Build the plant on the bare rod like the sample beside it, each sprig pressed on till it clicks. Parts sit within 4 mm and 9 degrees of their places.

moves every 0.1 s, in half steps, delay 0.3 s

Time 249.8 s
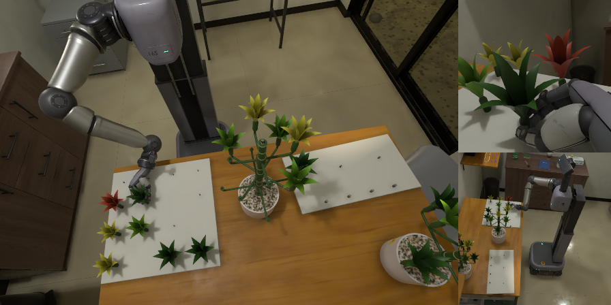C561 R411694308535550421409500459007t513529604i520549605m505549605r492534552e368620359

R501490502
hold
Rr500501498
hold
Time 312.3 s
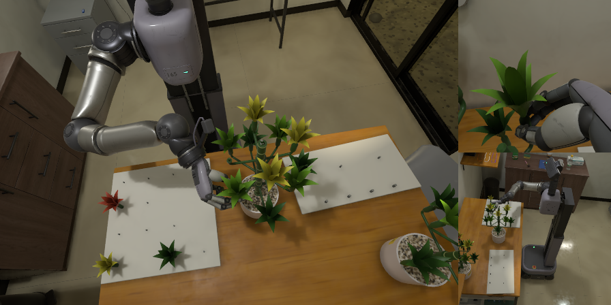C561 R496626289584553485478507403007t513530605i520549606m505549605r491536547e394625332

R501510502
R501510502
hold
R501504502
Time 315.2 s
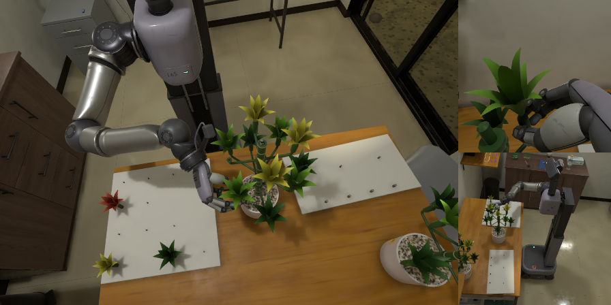C561 R496630288584553485478507403015t515526605i522553606m505553605r491536547e393626333

R500498503t499497500i499502499m500503500r500500503
R487492506t499495500i499505500m500505500
R472490509
R456500509500504500500i500503500r500500501
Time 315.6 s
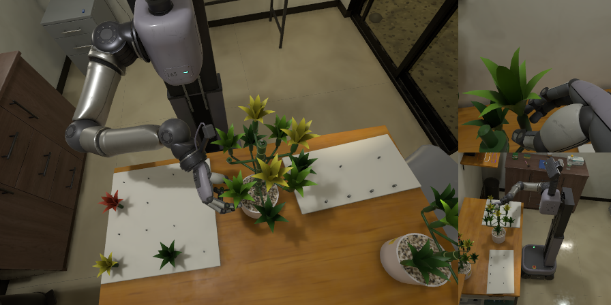C561 R496630288584553485478507403019t513523605i520555605m505555605r491534554e393626333

R446518509500508500500e453516521
R431542509500516500500e444528532
R418558509498522501500e435534541
R408570509498526501500e431534549
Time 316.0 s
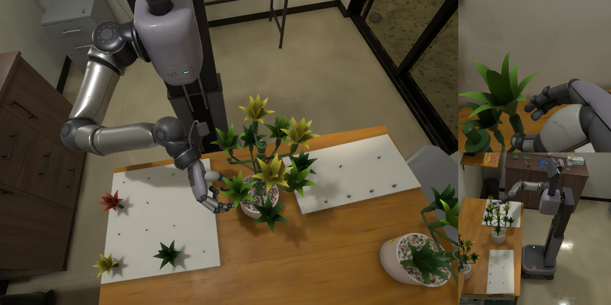C561 R491630289584553484477507403028t512519605i520560605m505560605r491534555e387627335

R403578510498526501500
R402582508497526500500
R402582508497528500500
R404582507497528500500
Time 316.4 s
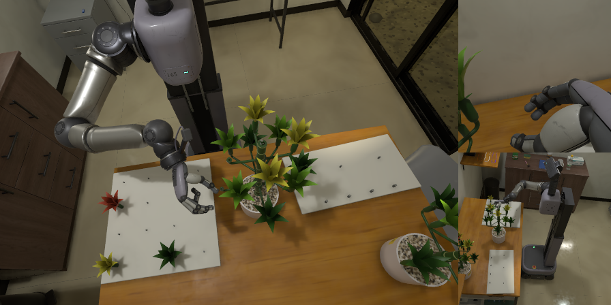C561 R476640290581553473465506407029t512519605i520560605m505560605r491534555e376632343

R404582507496528501500e450520562
R405584506496528501500
R407584502496530501500
R410586492496532501500
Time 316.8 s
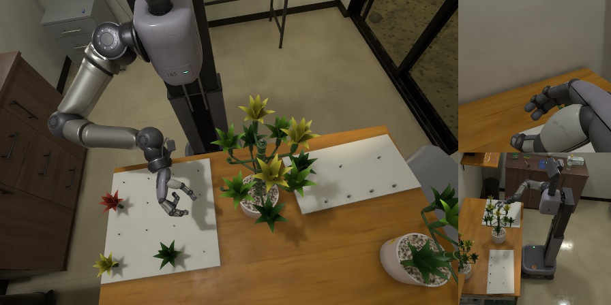C561 R460653291576552461452505413029t512519605i520560605m505560605r491534555e367635351

R416590484497534502500
R430592469497532502500
R446592454497532502500e524540504
R472586438498528501500e545550490
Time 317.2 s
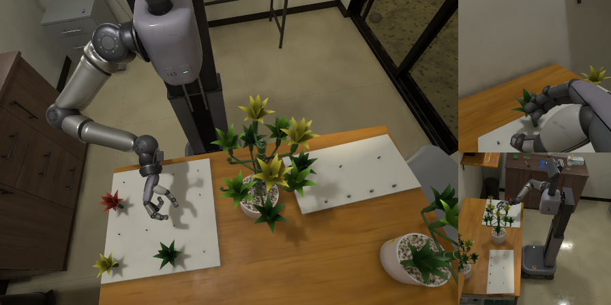C561 R441669290566551445435502424029t512519605i520560605m505560605r491534555e359638362

R492574432498522501500
R510552439498514501500
R516534452498508501500
R512516473
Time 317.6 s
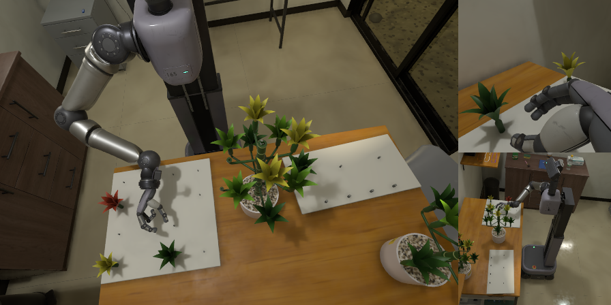C561 R431685281555550433422501437029t512519605i520560605m505560605r491534555e366646361

hold
hold
hold
R516506488500502500500
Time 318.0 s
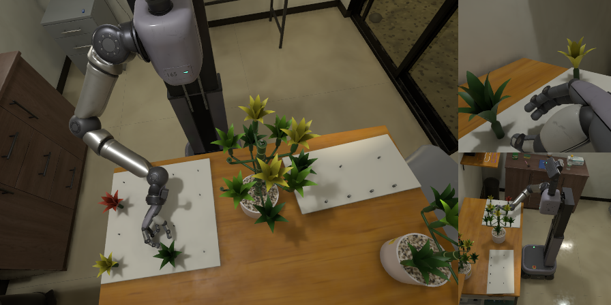C561 R433692273551550430419500441029t512519605i520560605m505560605r491534555e372649358

R529514472
R538520460
R535520460
R527516466
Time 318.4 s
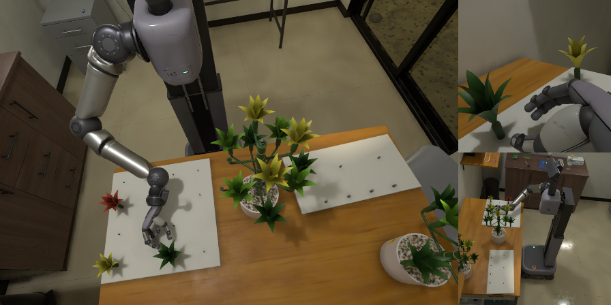C561 R434692272551550430419500441029t512519605i520560605m505560605r491534555e374650356

R520510474
R513506484
hold
hold
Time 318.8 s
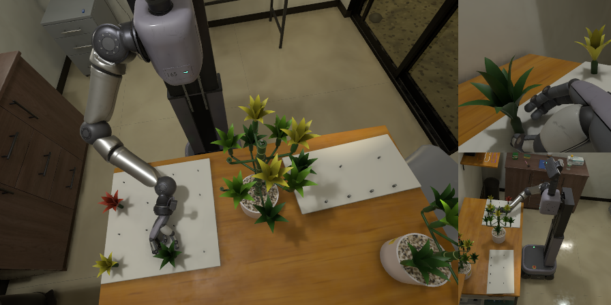C561 R440696265551550430419500442029t512519605i520560605m505560605r491534555e382651353

Rt500506500i500496500m500496500
Rt500507500i500495500m500495500
Rt500507500i500495500m500495500
Rt500506500i500495500m500495500
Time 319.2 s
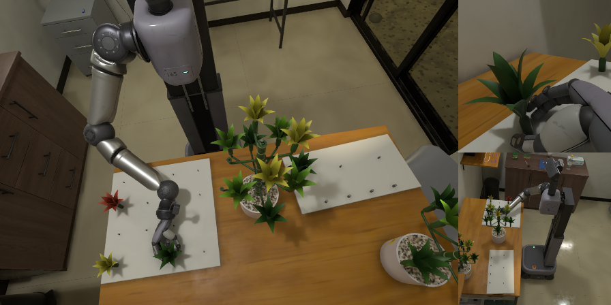C561 R441696263550550430419500442029t512519605i520560605m505560605r491534555e383651352

Rt500505500i500495500m500495500
Rt500505500i500495500m500495500
Rt500505500i500495500m500495500
Rt500501500i500495500m500499500
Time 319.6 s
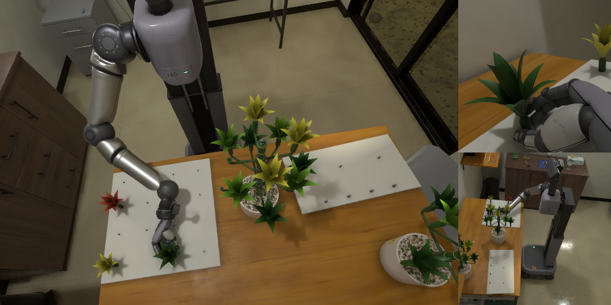C561 R441696263551550430419500442014t513527605i520554605m505554605r491534555e383651352

Rt500505498i500498499m500498499
Rt501510497i499497499m500497498r500500498
R501496502t501513495i499497498m500495497
R501486502t501511496i499496498m500495498r500500497e495502504
